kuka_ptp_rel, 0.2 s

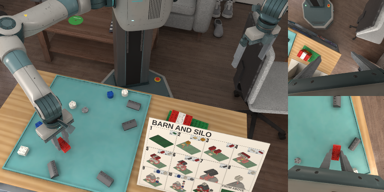R joints 101 58 -113 85 -83 77 -8, 637 -478 61, 0 0 -100, 55 -84 0, 31. L joints 114 55 -93 106 108 -102 61, 549 329 288, 0 0 -100, -15 99 0, 128. Torso joints 615. Base. Camera 1213 -349 1064, -58 20 -79, 26 96 6

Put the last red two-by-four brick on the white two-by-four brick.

R: PTP_REL {A1 2.09, A2 -0.26, A3 0.22, A4 6.72, A5 -0.07, A6 1.08, A7 11.22}
R: GRIP(0.0)
L: PTP_REL {A1 -0.01, A2 -0.04, A3 -0.01, A4 -0.06, A5 -0.01, A6 0.00, A7 -0.02}
